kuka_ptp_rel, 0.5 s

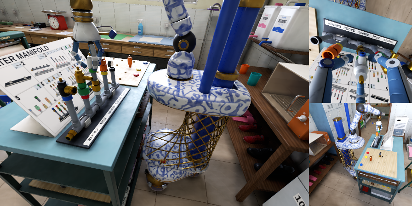R joints 5 24 52 102 -21 64 -19, 411 258 1022, 1 1 -100, 29 96 1, 42, tips 0 -29 146, 26 15 146, -24 14 146. Torso joints 523. Base. Camera 99 754 1235, 9 -81 -58, -99 -16 6

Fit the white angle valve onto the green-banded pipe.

PTP_REL {A1 -0.89, A2 1.13, A3 -0.83, A4 1.43, A5 -1.36, A6 -2.08, A7 7.88}
GRIP(45.0)
SET_index({index_x -0.9, index_y -0.5, index_z 0.0})
